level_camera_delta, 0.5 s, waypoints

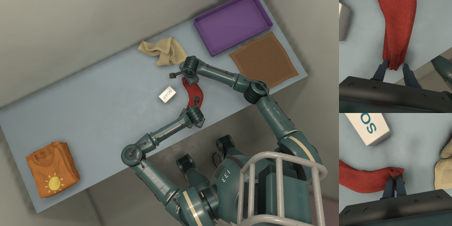R 101 1246 343, 1 100 -3, -49 3 87, 7. L 108 1226 126, -1 100 -1, 90 1 -44, 42. Base. Camera 2061, 0 99 13, 100 0 0

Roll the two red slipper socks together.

R505475494502501501499 L470450496505506500528 B500500500
